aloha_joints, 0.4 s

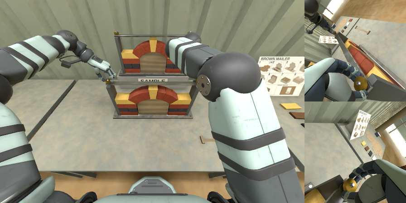R joints 137 -15 6 60 75 -59 27, 565 -235 291, -1 0 -100, 11 -99 0, 27, tips 13 21 104, 21 59 105, 5 61 106, -9 36 48. L joints 136 28 22 61 -12 -81 -80, 565 230 290, 0 0 -100, -1 100 0, 27, tips 11 -20 104, 20 -60 106, 5 -60 106, -8 -35 50. Torso joints 722. Base. Head 0 48. Camera 138 1 603, 67 0 -75, 0 -100 0
[2.375, 0.483, 0.389, 1.058, -0.207, -1.406, -1.392, 0.34, 0.011, -0.020, 0.104, 0.020, -0.060, 0.106, 0.005, -0.060, 0.106, -0.008, -0.035, 0.050, 2.399, -0.268, 0.106, 1.052, 1.306, -1.037, 0.473, 0.33, 0.013, 0.021, 0.104, 0.021, 0.059, 0.105, 0.005, 0.061, 0.106, -0.009, 0.036, 0.048, 0.722, 0.000, 0.000, 0.000, -0.001, 0.837]

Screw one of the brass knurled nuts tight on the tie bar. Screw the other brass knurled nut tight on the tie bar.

[2.644, 0.488, 0.269, 1.457, 0.054, -0.862, -1.035, 0.50, 0.012, -0.014, 0.104, 0.020, -0.065, 0.105, 0.005, -0.067, 0.105, -0.008, -0.034, 0.054, 2.672, 0.037, 0.366, 1.542, 0.935, -0.548, 0.322, 0.47, 0.013, 0.015, 0.104, 0.021, 0.065, 0.105, 0.005, 0.065, 0.105, -0.009, 0.034, 0.054, 0.722, 0.000, 0.000, 0.000, -0.001, 0.836]
